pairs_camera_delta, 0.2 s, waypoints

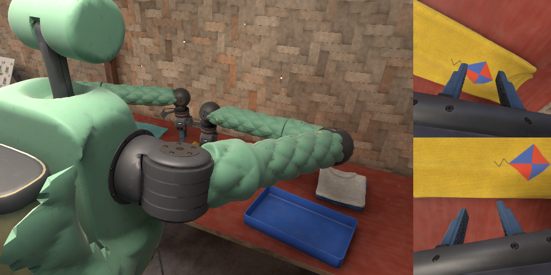R -9 71 1353, -11 83 55, 14 -53 83, 48. L -110 0 1478, 3 85 52, 14 -52 84, 48. Base. Camera 1644, 0 -87 -49

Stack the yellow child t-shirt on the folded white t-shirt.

R: position x=+3 y=-15 z=+26 rotation rx=-1.8 ry=+7.2 rz=+3.5 | L: position x=-30 y=+4 z=-10 rotation rx=-1.7 ry=+7.8 rz=+2.5 | base forward=+0 left=+0 turn_left=+0.0
